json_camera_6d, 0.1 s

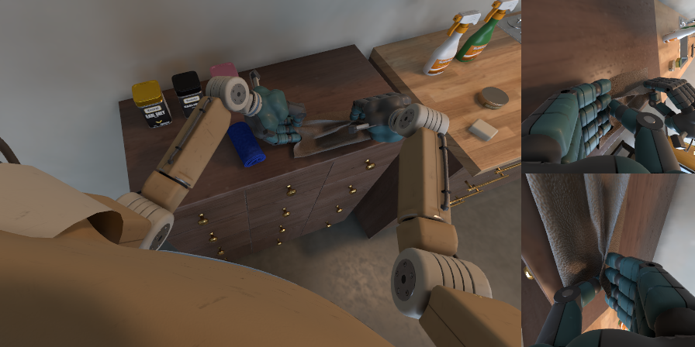R 332 -177 815, -2 -28 96, -22 -94 -28, 0, tips 0 -12 180, 43 5 183, 14 5 183, -14 5 183, -43 5 183. L 95 -149 789, 63 11 77, 75 -34 -57, 0, tips 0 11 179, 43 -5 183, 14 -5 183, -14 -5 183, -43 -5 183. Camera 1613, 0 -49 -87
{"right": {"position": [0.332, -0.177, 0.815], "rotation": [-0.976, 0.216, 0.038, -0.218, -0.936, -0.277], "gripper": 0.000, "thumb": [0.000, -0.012, 0.180], "index": [0.043, 0.005, 0.183], "middle": [0.014, 0.005, 0.183], "ring": [-0.014, 0.005, 0.183], "little": [-0.043, 0.005, 0.183]}, "left": {"position": [0.095, -0.149, 0.789], "rotation": [-0.196, -0.936, 0.292, 0.748, -0.335, -0.572], "gripper": 0.000, "thumb": [0.000, 0.011, 0.179], "index": [0.043, -0.005, 0.183], "middle": [0.014, -0.005, 0.183], "ring": [-0.014, -0.005, 0.183], "little": [-0.043, -0.005, 0.183]}}

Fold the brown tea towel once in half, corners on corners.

{"right": {"position": [0.332, -0.177, 0.817], "rotation": [-0.976, 0.216, 0.039, -0.218, -0.936, -0.278], "gripper": 0.000, "thumb": [0.000, 0.019, 0.162], "index": [0.043, -0.008, 0.177], "middle": [0.014, -0.008, 0.177], "ring": [-0.014, -0.008, 0.177], "little": [-0.043, -0.008, 0.177]}, "left": {"position": [0.095, -0.148, 0.791], "rotation": [-0.197, -0.937, 0.290, 0.750, -0.334, -0.571], "gripper": 0.000, "thumb": [0.000, -0.016, 0.164], "index": [0.043, 0.008, 0.177], "middle": [0.014, 0.008, 0.177], "ring": [-0.014, 0.008, 0.177], "little": [-0.043, 0.008, 0.177]}}
